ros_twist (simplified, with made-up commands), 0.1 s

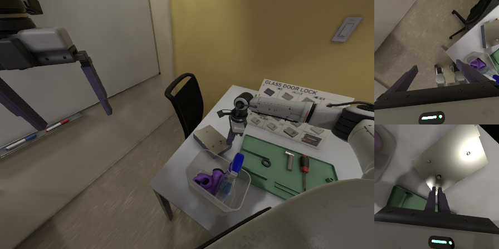R 460 -416 58, 0 0 -100, 86 -52 0, 7. L 465 121 407, 0 0 -100, 0 -100 0, 128. Base. Head -23 43. Camera 146 -32 596, 67 -29 -68, -39 -92 0

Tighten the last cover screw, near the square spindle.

right_twist: {linear: {x: 0.000, y: 0.000, z: 0.000}, angular: {x: 0.00, y: 0.00, z: -2.03}}
right_gripper: {position: 0.000}
left_twist: {linear: {x: 0.000, y: 0.000, z: 0.000}, angular: {x: 0.00, y: 0.00, z: 0.00}}
left_gripper: {position: 0.128}
cmd_vel: {linear: {x: 0.000, y: 0.000}, angular: {z: 0.00}}
head: {pan: 0.00, tilt: 0.00}
